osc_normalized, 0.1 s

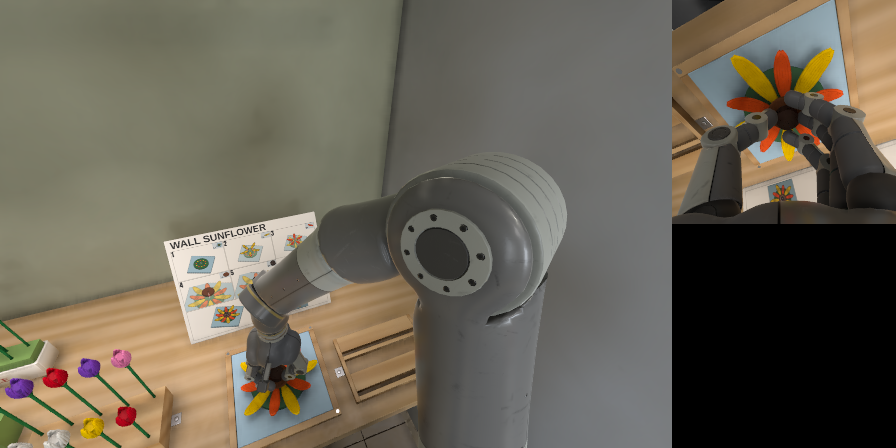R 368 243 63, 1 6 -100, 22 97 6, 26, tips 0 -21 175, 30 9 174, 0 29 179, -30 9 174. Base. Camera 26 146 752, 80 -10 -60, -13 -99 0

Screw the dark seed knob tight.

[-0.002, 0.007, 0.000, -0.002, -0.001, -0.280, 0.85, 0.000, 0.000, 0.000, 0.000, 0.000, 0.000, 0.000, 0.000, 0.000, 0.000, 0.000, 0.000, 0.000, 0.000, 0.000]
